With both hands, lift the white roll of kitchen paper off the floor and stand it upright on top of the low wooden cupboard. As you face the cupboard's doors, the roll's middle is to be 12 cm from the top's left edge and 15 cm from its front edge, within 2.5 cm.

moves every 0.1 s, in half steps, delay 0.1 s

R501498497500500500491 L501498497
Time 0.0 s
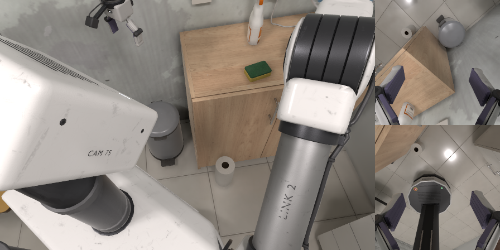C559 R576649370500600500580500440096e539560309 L443637413500600500420500560096e392545365

R501506497502500503500 L507506496496498498500
R500516500506502506487 L516520495490492495500
R501528502509502511500 L526536493483488492500
R502536503511502514491 L534546490478484488500
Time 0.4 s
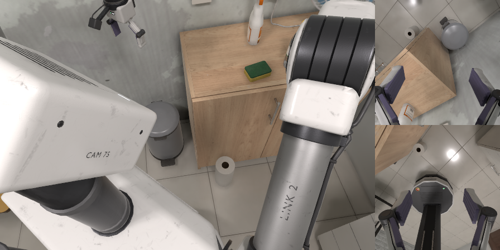C559 R576652371496600503579505439079e541562309 L446641412503600493417507556096e395547369

R503542505514504517500 L539552487474480486500
R500544504516504518492 L540556484471478485500
R500544504516504518500 L538556478471478485500
R499546503515504516492 L537556476471476485500
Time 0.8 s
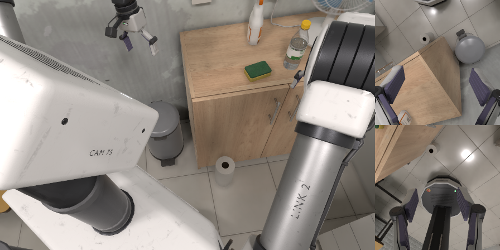C559 R576662373483598513576521438062e548565309 L455653410515596475412525540096e401553379

R499546503515504516500 L536556472471476485500
R501548502516506518492 L535556470471476485500
R502546503516506518500 L534556468472476487500
R501546502518506517500 L533556467472474487500
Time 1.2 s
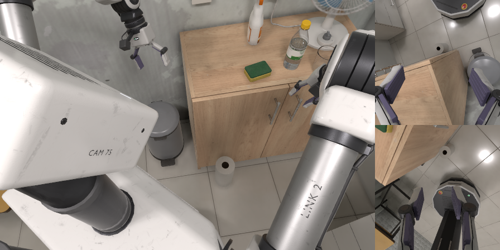C559 R576672374472593524570537439045e556571309 L462665404529587460410539518096e406562387

R499548503517506515500 L532554465472474487500
R498548501515506516500 L531554463474474486500
R498548501515506516500 L530554462474474486500
R499548498518506517500 L527554461474472489500
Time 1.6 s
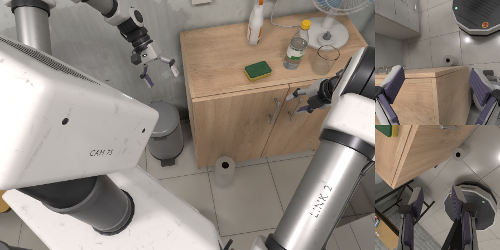C559 R576682375463586536562551441045e564579310 L469677397545574450412548493096e410571394

R499548498518506517500 L527552461474472489500
R499548498517506515500 L527552461474472489500
R496548498517506515500 L526552459474472489500
R496548498517508515500 L524550460475472487500
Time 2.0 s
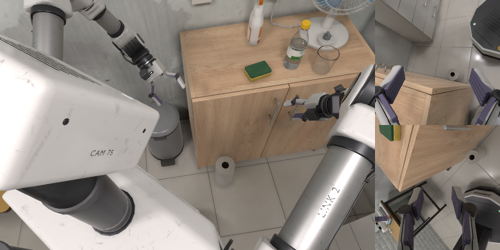C559 R576693375455576547553565446045e570589310 L475688390560561447420550467096e416583401

R495548496519508514500 L523550461475472487500
R495546496519508514500 L524550463475470487500
R494546494519508514500 L524550463476470489500
R494548494517508515500 L522550464476470489500
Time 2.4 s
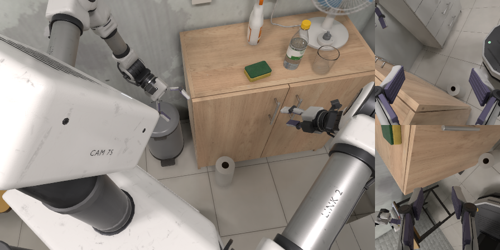C559 R574703375451564559543576452045e575601310 L480699383574546452433548443096e423597405

R493548493517508515500 L522550467478470488500
R492546491518508512500 L521550470478468488500
R492544491518510512500 L520548473478468488500
R489546490518510512500 L520548475478468488500
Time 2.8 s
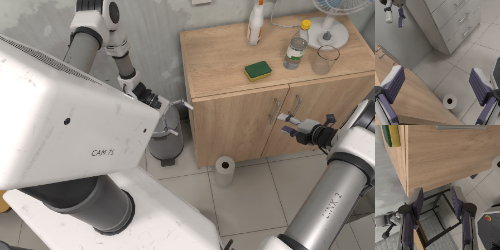C559 R573713374449552569532586459045e578614310 L485710377587533462451541423096e433614406

R488546489519510511500 L519546478480468487500
R488544489519510511500 L519546481480468487500
R487542487518510512500 L519546485480466487500
R486542485518510512500 L518546488481466489500
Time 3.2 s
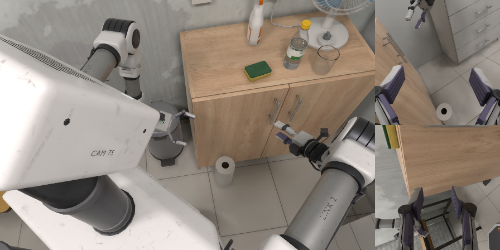C559 R571723372450538578522592469045e579628309 L489720374596520479473531409096e444633403

R485542484519510511500 L519544493482466488500
R485540484519512511500 L518542498482466488500
R482540483518512510500 L518542502482464488500
R481540481518512510500 L518542505484464486500
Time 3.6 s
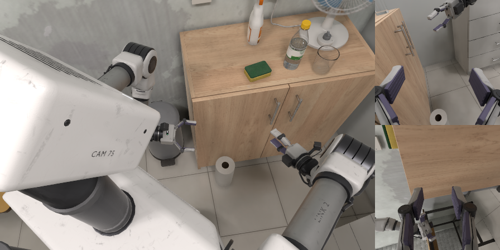C559 R567731369454523586512597480045e577643307 L493730373599511500498520402096e453650395

R481538481518512510500 L516542511484464486500
R480538480518512510500 L517540515485464488500
R480534480517512508500 L517538520485464488500
R478532481517512508500 L517536522486466490500
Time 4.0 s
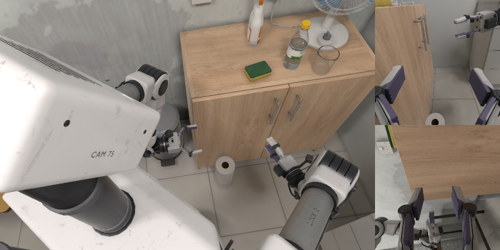C559 R564740366460509591504600492045e573657304 L496739377597503523523508403096e460664385

R482526483514510507500 L512530523489470490500
R486518485510508505500 L509520518491478494500
R491510489507504503500 L505510511495486496500
L503502505
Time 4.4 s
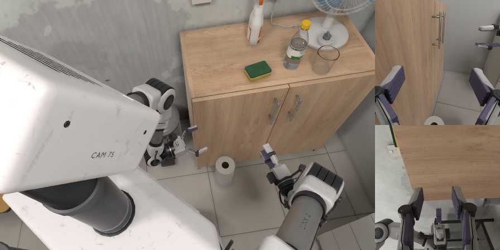C559 R561744363465500594500600500045e569666301 L499744381592500538538501408096e463669379

hold
L500498500
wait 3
R497498499 L499496498
hold
